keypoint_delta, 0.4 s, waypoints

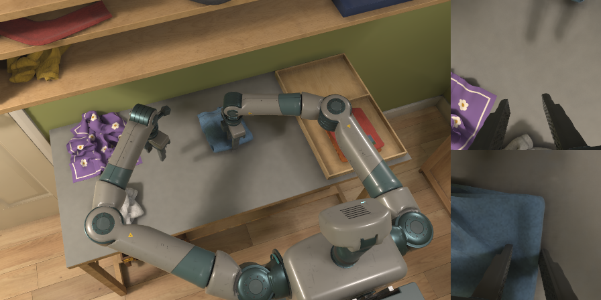R 20 1371 807, 0 100 0, 37 1 -93, 41. L -259 1250 690, -2 100 7, 84 6 -53, 50. Base. Camera 2191, -1 87 49, 100 1 0

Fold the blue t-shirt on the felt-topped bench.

R499503499507500487497499513 L500501500 B500500500
